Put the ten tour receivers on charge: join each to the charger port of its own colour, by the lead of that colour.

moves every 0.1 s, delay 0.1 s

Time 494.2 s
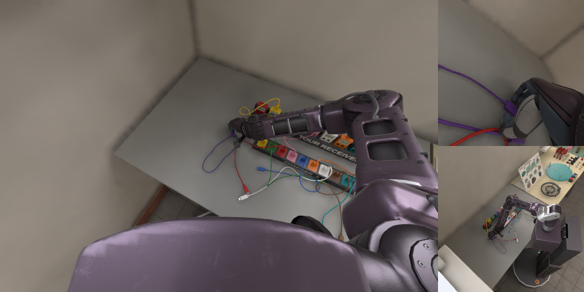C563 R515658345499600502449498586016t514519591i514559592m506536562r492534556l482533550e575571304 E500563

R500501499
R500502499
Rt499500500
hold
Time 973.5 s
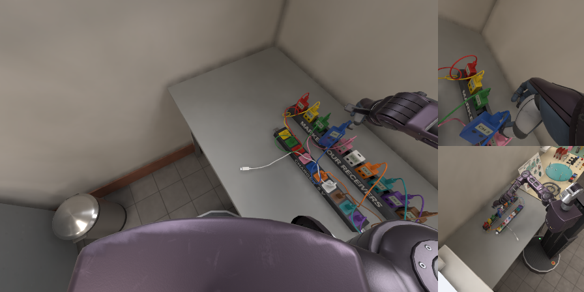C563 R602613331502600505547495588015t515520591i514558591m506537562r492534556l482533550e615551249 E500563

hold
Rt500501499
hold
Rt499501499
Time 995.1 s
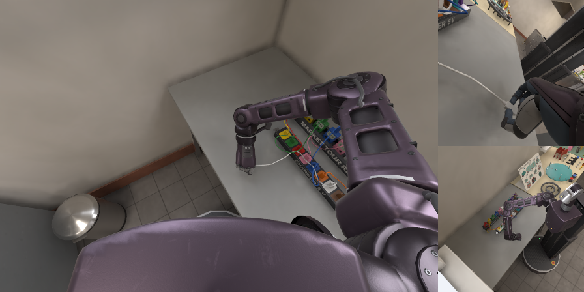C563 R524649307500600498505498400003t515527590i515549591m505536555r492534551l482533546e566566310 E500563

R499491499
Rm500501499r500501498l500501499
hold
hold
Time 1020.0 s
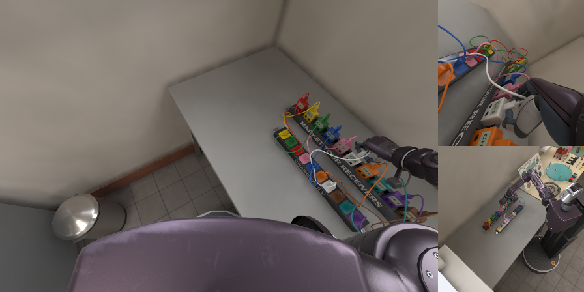C563 R618634312513598517459490591002t514528591i515548593m505538552r492536547l481535543e615550234 E500563

hold
R498498501
hold
hold
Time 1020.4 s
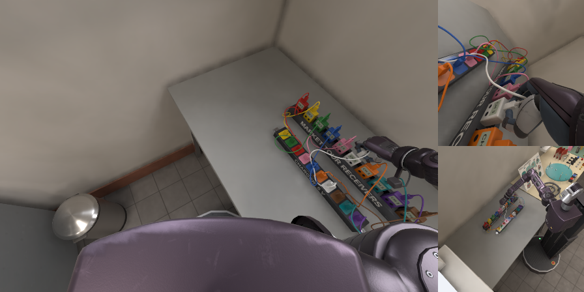C563 R618634312513598517459490591002t514528591i515548593m505538552r492536547l481535543e615550235 E500563

R498499500
hold
hold
hold
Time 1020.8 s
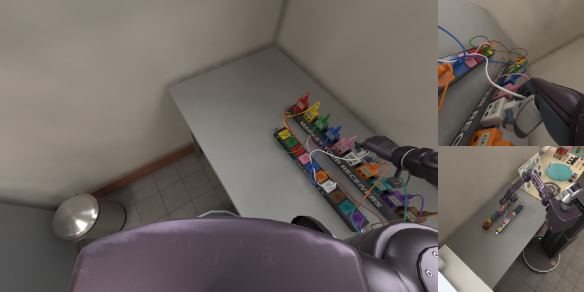C563 R617634312513598517459490591002t514528591i515548593m505538552r492536547l481535543e615550235 E500563

hold
hold
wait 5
Rt502518490
hold
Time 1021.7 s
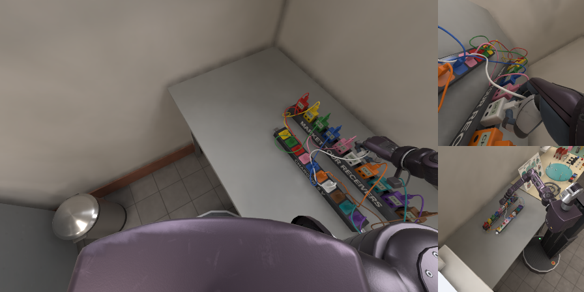C563 R617634312513598517459490591002t514528591i515548593m505538552r492536547l481535543e615550235 E500563

hold
hold
hold
hold
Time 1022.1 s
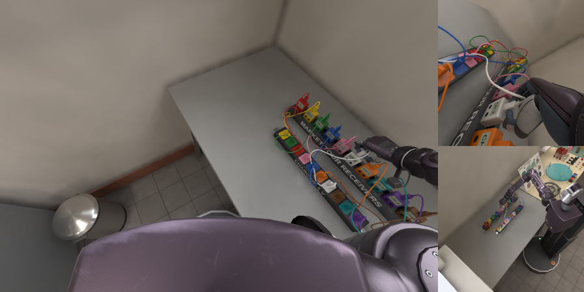C563 R617634312513598517459490591002t513528591i515548593m505538552r492536547l481535543e615550235 E500563

hold
hold
hold
hold
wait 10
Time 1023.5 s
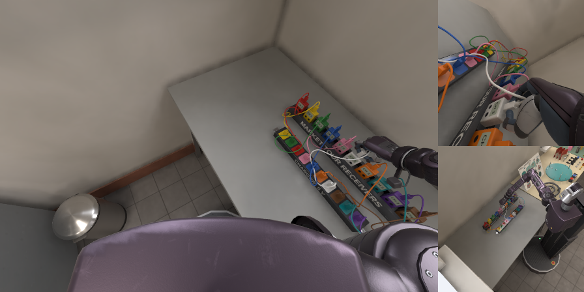C563 R617634312513598517459490591002t513528591i515548593m505538552r492536547l481535543e615550235 E500563

hold
hold
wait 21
R498501500t502511495i502489494
R498502500t500501500i500499500
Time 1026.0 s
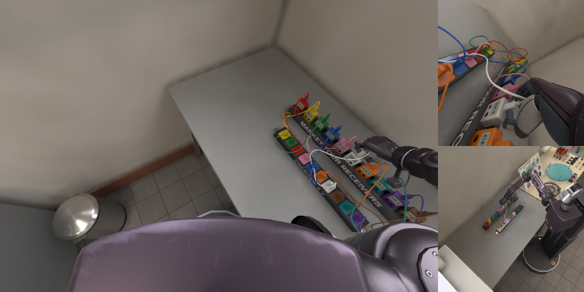C563 R617634312513598517459490591002t513528591i515548593m505538552r492536547l481535543e615550235 E500563

Rt500498500i500502500
R499501500t500496500i499504500
Rt500492501i499509499m500500502r500500501l500500501
Rt501492500i499509499m500499505r500500503l500499503
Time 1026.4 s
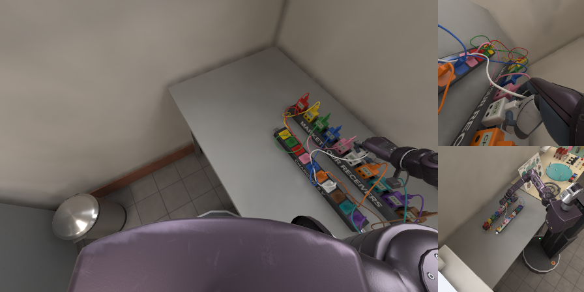C563 R617635312513598517459490591007t512525591i515551593m505538552r492536547l481535543e615550235 E500563

Rt501498500i499505499r500499503l501498505
Rt502501499m500500505r500498505l501499503
Ri500499500m500500505r500499503
R499498501r500501503l500500501
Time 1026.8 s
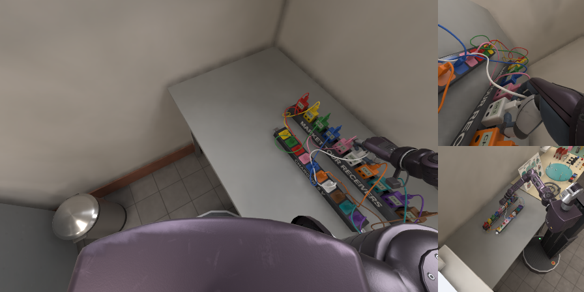C563 R617635312513598517459490591013t514521591i514558592m505537559r492534552l482534547e615550235 E500563

R499496500m500499503r500500502
R498494500l500500501
R498494500l500500501
R499492501r500500501
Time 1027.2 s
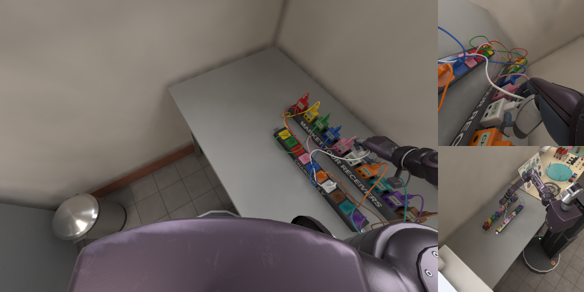C563 R617634312513598517459490591012t514522590i514557592m505536562r492534554l482534548e615550234 E500563

R502485502r500500501
R505476503l500500501
R508469505
R509467506
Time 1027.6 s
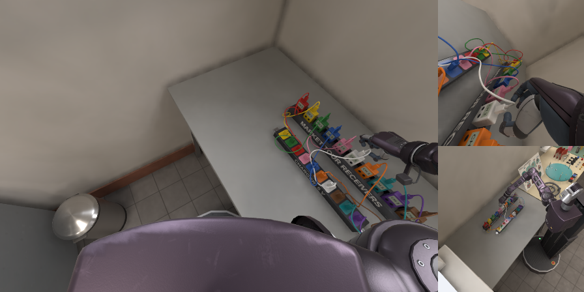C563 R620625313513598517459490591012t514522590i514557592m505536562r492534555l482534549e615547232 E500563

R507466506l501499501
R504467504e498488493
R501478502
hold
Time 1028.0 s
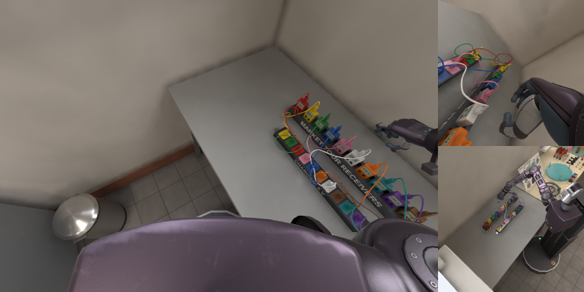C563 R622613314513598517459490591012t514522590i514557592m505536562r492534555l482533550e614542229 E500563

hold
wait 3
R498499500
hold
Re500496503
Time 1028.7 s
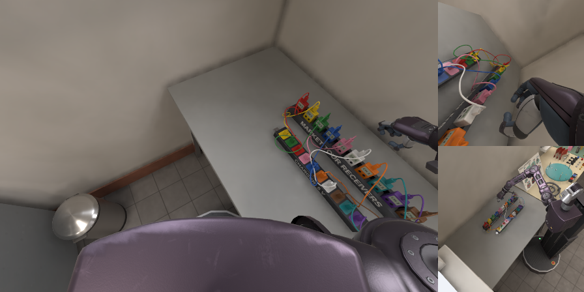C563 R622613314513598517459490591012t514522590i514557592m505536562r492534555l482533550e614542229 E500563

hold
R491498496
R480495489
R470492481502498496500e495477487
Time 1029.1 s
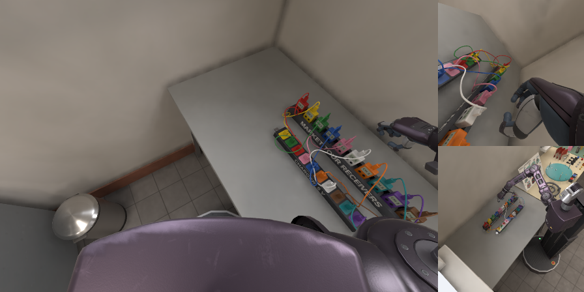C563 R620613313513598517459490591012t514522590i514557592m505536562r492534555l482533550e614541229 E500563

R463491476504494490500e491460490
R464493477506492486500e489450505
R466496481506490486500e488448523
R469499484506490487500e488456532
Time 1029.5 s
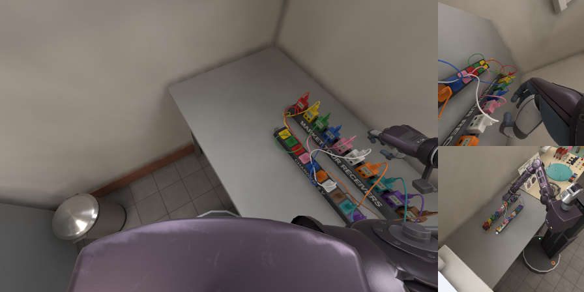C563 R608609305525594525451491587012t514522590i514557592m505536562r492534555l482533550e611526227 E500563

R467502482509488485500
R463505478512486481500
R460507474516484477500
R460509472518483476500
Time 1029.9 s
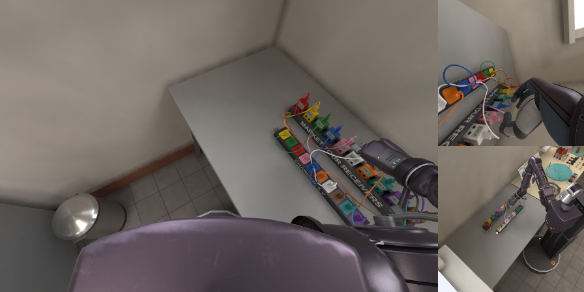C563 R595610297540581542434493575012t514522590i514557592m505536562r492534555l482533550e607513238 E500563

R462511473520482477500
R461512474521482478500
R461514475522483480500
R463520477522484482500
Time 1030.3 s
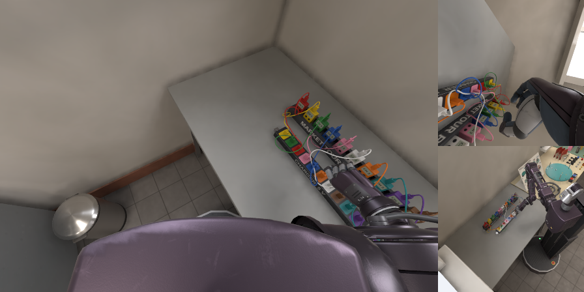C563 R580613288547552572417498556012t514522590i514557592m505536562r492534555l482533550e613529241 E500563

R468528480521484484500
R473536484520486487500
R480535489516489490500
R487528493511492494500
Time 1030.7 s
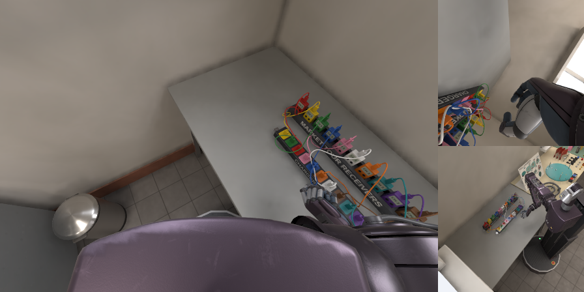C563 R568624281538519591408502538012t514522590i514557592m505536562r492534555l482533550e615558239 E500563

R492518497506495496500
hold
hold
R500500501500500500500
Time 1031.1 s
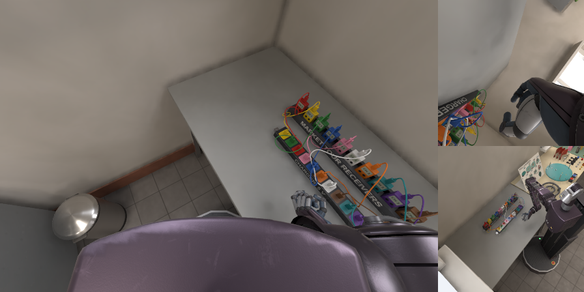C563 R565630279533510594406504533012t514522590i514557592m505536562r492534555l482533550e612569238 E500563

hold
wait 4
R500501501
hold
hold
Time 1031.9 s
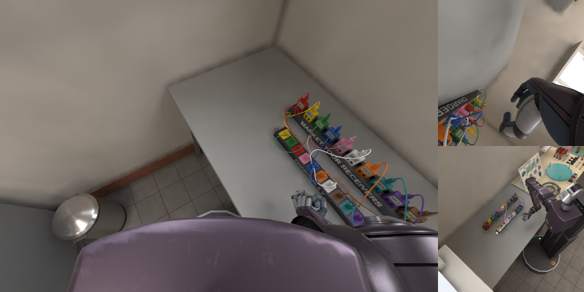C563 R565630279533510594406504533012t514522590i514557592m505536562r492534555l482533550e612569238 E500563

hold
R494492509502504507500
R489484518504507514500e498505495
R487478526508511521500e495513490
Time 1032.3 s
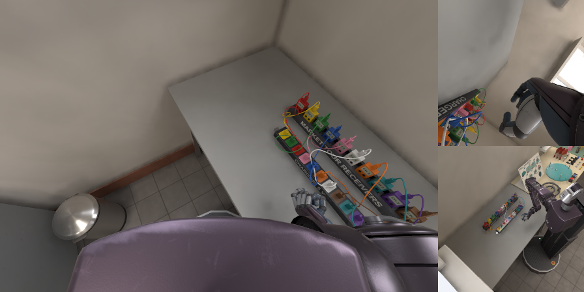C563 R564628282535510593407498536012t514522590i514557592m505536562r492534555l482533550e612570238 E500563

R488477529511514525500e491522484
R491477531514516527500e487529480
R495478532515516527500e483533478
R499479534517516525500e478537480
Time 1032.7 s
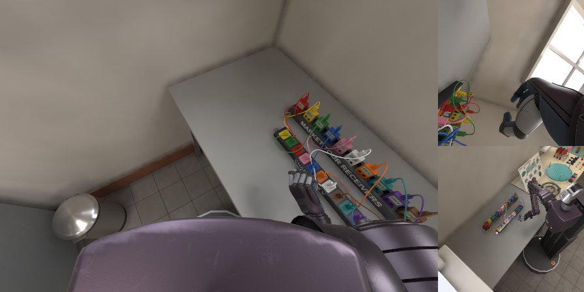C563 R561620293549511586422461549012t514522590i514557592m505536562r492534555l482533550e609578232 E500563

R501480535517515523500e474539482
R502484529514511517500e476532486
R502489521509507511500e482523490
R501494511e491511495
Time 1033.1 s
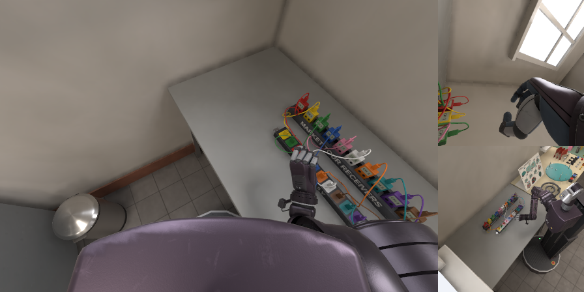C563 R562613304561509578446432550012t514522590i514557592m505536562r492534555l482533550e600592225 E500563

hold
hold
hold
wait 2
R499500501e491505486
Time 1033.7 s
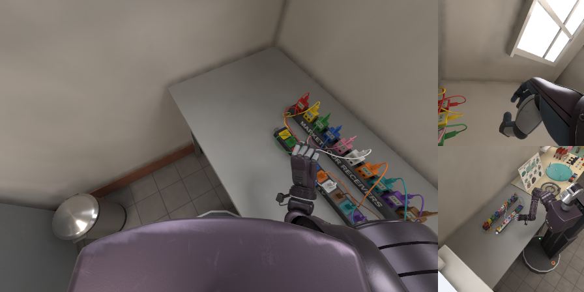C563 R563611306562509578449430550012t514522590i514557592m505536562r492534555l482533550e597595224 E500563

Re480511471
R499500500e471514462
R498499500501500500500e466515463
Re462514464
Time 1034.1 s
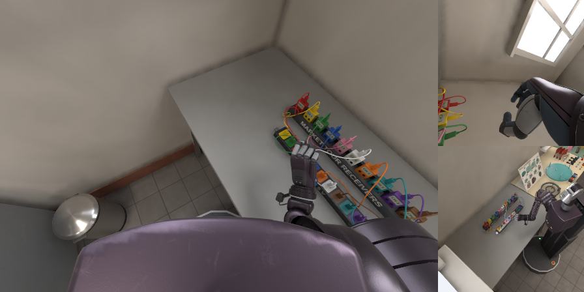C563 R563611307562509578449430550012t514522590i514557592m505536562r492534555l482533550e591598215 E500563

Re458514467
R500500500e457513471
Re455512476
Re455511481
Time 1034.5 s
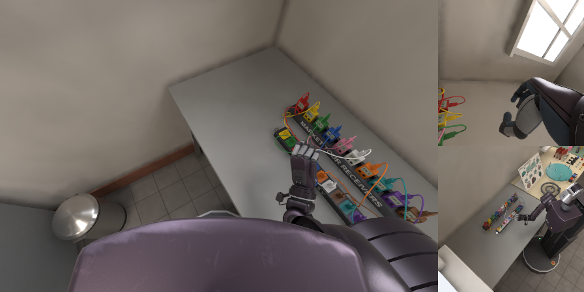C563 R563611306562509578449430549012t514522590i514557592m505536562r492534555l482533550e574604202 E500563

Re456510486
Re459508491
Re462507494
Re465506497
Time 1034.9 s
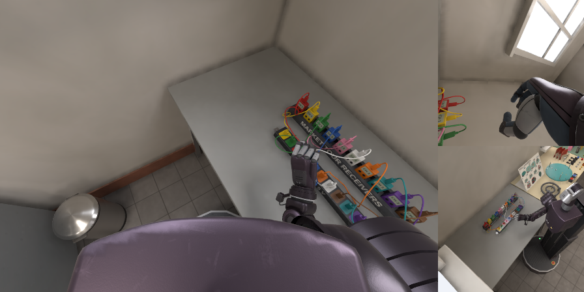C563 R563611306562509578449430549012t514522590i514557592m505536562r492534555l482533550e557608196 E500563

Re468506499
R500504503498500500500t500501500i500499499e475505502
R504512508495499502500t500504499i501496498m500500499r500500499l500500499e490505506
R507517514489497505500t500501500i500499500m500500501r500499500
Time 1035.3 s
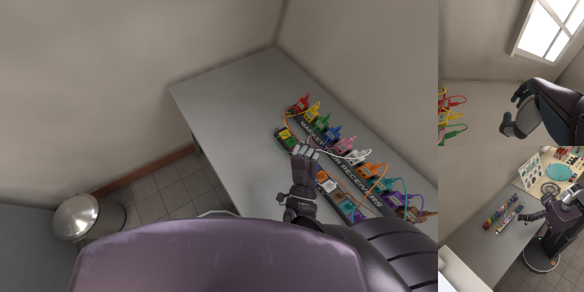C563 R563612307562510577449430550012t514522590i514557591m505536562r492534555l482533550e545610195 E500563

R510515521479495510500t500502499i500497499m500500499
R510508525471493513500t500500501i500499501m500500501r500500501
R508503525468492516500t500501500i500499500
R506501523468491516500i500500501l500500501
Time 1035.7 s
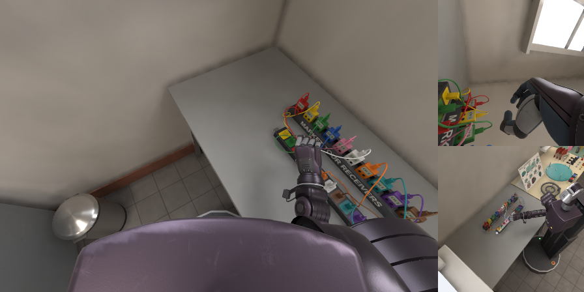C563 R567618315553541574454441566008t514524590i515554591m505536562r492533555l482533550e544614201 E500563

R506501522467491517500
R507502522467492518500
R508502522468492518500e557503563
R508502522469492518500e574487558
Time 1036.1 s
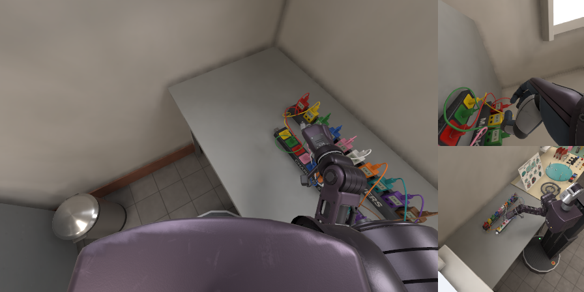C563 R570620323531579553457462582008t514525590i515554592m505536563r492534556l482533550e552621221 E500563

R508503522468491519500e582471553
R509508522469492519500e574461549
R509516523472493518500e556461543
R507522520479495514500e536469532
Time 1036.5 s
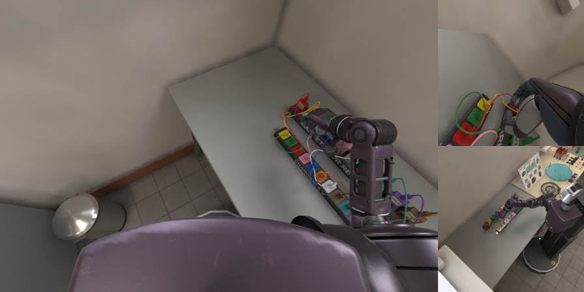C563 R572623331504599517454487588008t514525590i515554592m505536563r492534556l482533550e580612242 E500563

R503522511489497508500e521480515
R500518503e511490501
R499510499500500501500
R499504499
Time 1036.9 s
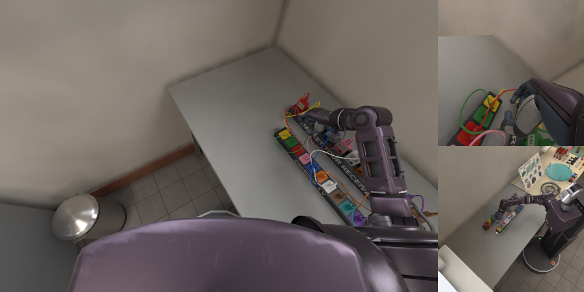C563 R574631334493600502452495587008t514525590i515554592m505536563r492534556l482533550e591603250 E500563

hold
hold
R497508501t500502501i500498500e503498498
R496516501t500502500i500497499m500500499r500500499l500500499e504496497
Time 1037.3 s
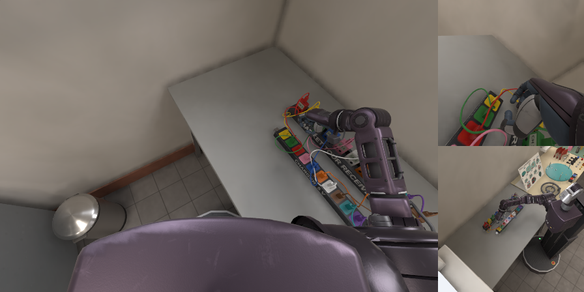C563 R574631334493600502452494587008t514525590i515554592m505536563r492534556l482533550e591603250 E500563

R496521500t500500501i500499499m500501500e501499497
R496520499t500502499i500497499m500500499
R495517498t500499500i500500501m500500501
R493513497t500501499i500498500m500500499
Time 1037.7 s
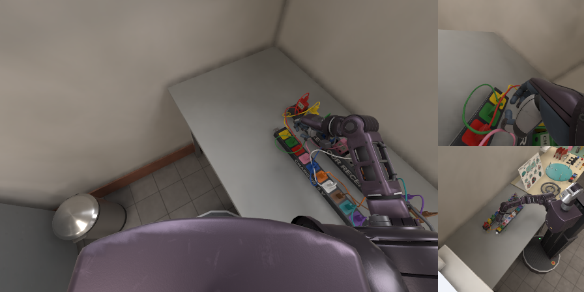C563 R572639335493600502452495587005t514527590i515552591m505536562r492534555l482533550e591603249 E500563

R492510496t500499500i500501500m500500501r500500501l500500501
R493507496i500501500
R494504497t500500501m500500501
R495503498
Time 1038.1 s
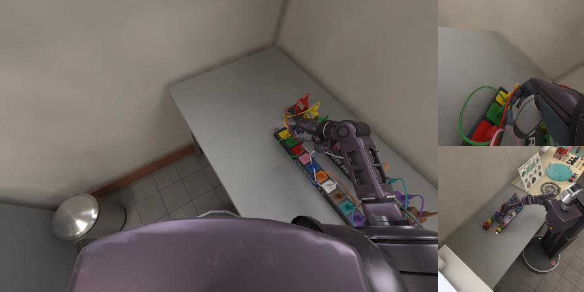C563 R570643333493600502452494587005t514526590i515552591m505536563r492534556l482533550e590605247 E500563

Rt501500501
hold
hold
R499501499t502504498i501496498m500500499r500500499
R499502499t502514493i502488494m500500498r500500498l501500498
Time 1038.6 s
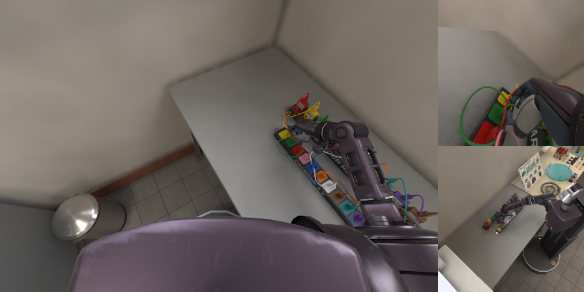C563 R569643333493600502452495587006t514526591i515552592m505536563r492534556l482533550e589605247 E500563

R499502499t504522487i504481488m500500497r500500497
Rt503521487i504482488m500500497
R499502500t503519488m500500497r500500498l501500498
R499504500i504483488m500500497r500500498
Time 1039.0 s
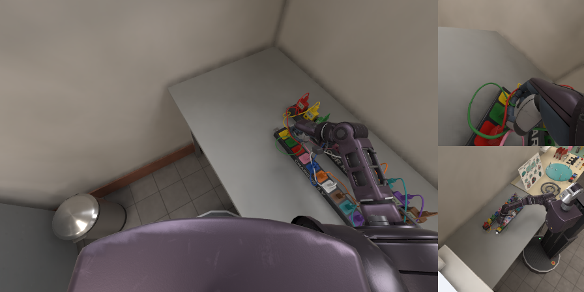C563 R569644333493600502452494587000t515533589i516547589m506536559r492534553l483533548e589605247 E500563

R499506499i504482488r500500498l500500498
R499508499t503517489i504483490m500500497r500500498l500500498
R500510499t503515491i503485491r500500498l500500498
R501512499t503514492i503486492m500500497r500500498
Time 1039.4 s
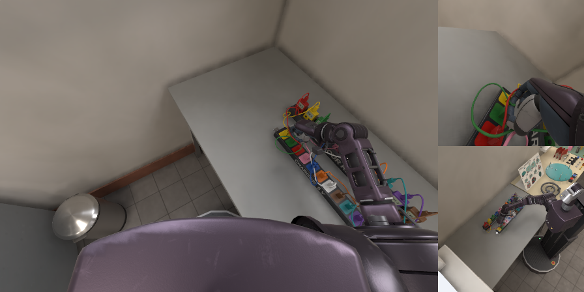C563 R570644333493600503452494587000t515533588i516547590m506536556r492534551l483533546e589606247 E500563

R500512499t502512494i502488494r500500498l500501498
R498513499m500501498
R498513499t502513494i502487494r500501498
R498512499t502514493i502486492m500501499l500501499
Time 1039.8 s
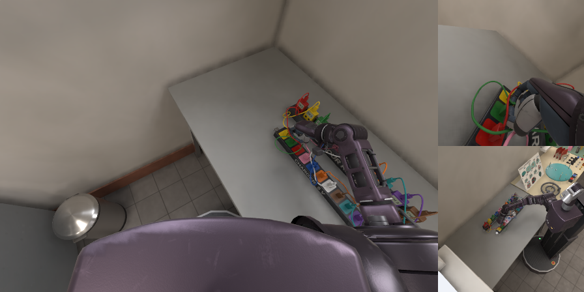C563 R570646333493600503452493587000t514533588i517548590m506537553r492534548l482534544e589606247 E500563

Rt503514493
Rr499501499
hold
R499510500
hold
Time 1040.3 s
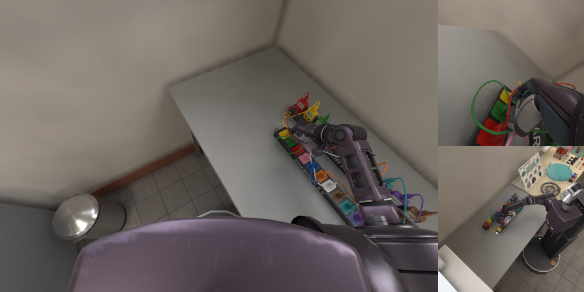C563 R570646333493600504452493587000t513533588i516548590m506538553r491535547l482535543e589606247 E500563

R499511500
R499512500t504515492i503485491r500501500
R498514500
R498515499t504517491i503484490
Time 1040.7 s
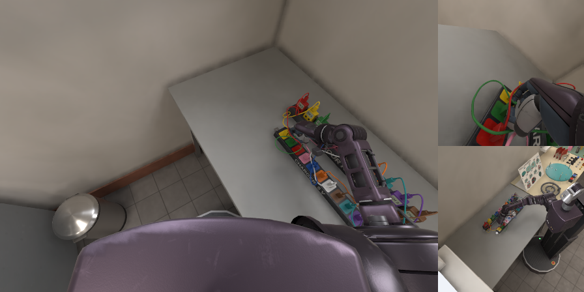C563 R570646333493600504452493587000t513532587i516548590m506538553r491535547l482535543e589606247 E500563

R498516499t504518490i503483489
R498517499t505520489i504481488
hold
R498517499
Ri504480487
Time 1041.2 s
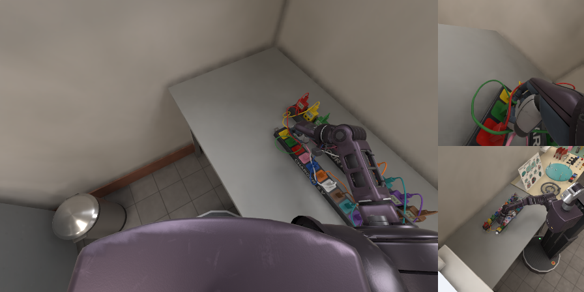C563 R570646334493600504452493587000t513532587i516548589m506538553r491536547l482535543e589606248 E500563

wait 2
R498511499t504517492i503483491
R498505499t503514495i502486494l500501499
R498500499t503511496i502489495
R498497499t502509497i501490496
R498497499t502508497i501491496
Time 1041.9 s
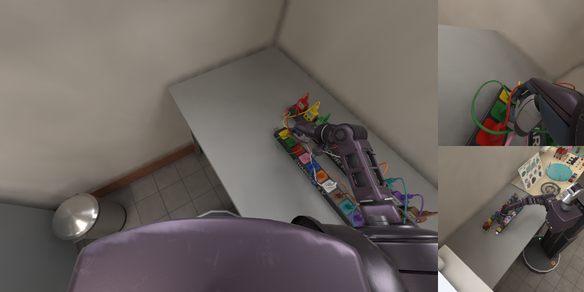C563 R570645333493600503452494587000t513533589i516548591m506538553r491536547l482535542e589606246 E500563

Ri502492496
Rt502506497i501493496
Rt502505498i501495497
Rt502503499i501496498l500500501
Rt502502499i501497498m500500501r500500501l500499501
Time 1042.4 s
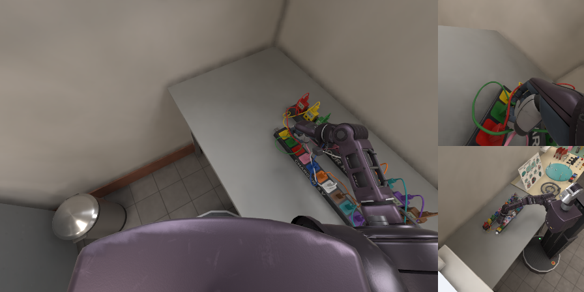C563 R570645332493600502452495587000t514533590i516547592m506538553r491536547l481535543e589605246 E500563

Ri500498499m500500502l501499502
R499499500t501498500i500501500m500499505r500498502l501498502
R499498500t500495500i499504500m500500506r500498505l501498505
R500496500t500494501i499505500r500499504l500499503
R502495501t500494501m500500505
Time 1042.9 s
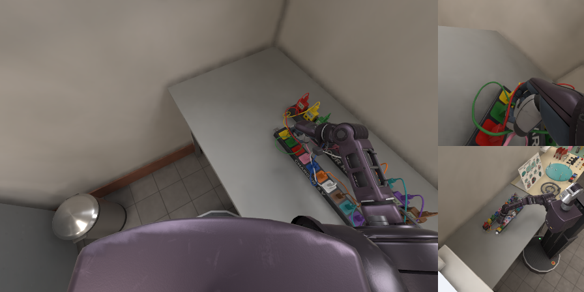C563 R570644332493600502452495587002t514529590i515551592m506537559r492534552l482533547e589605246 E500563

R504494503m500499503r500500502l500500501
R505492504t501497500m500499503
R506489504t501500500r500500502l500500501
R505485502t500501500r500500502l500500501
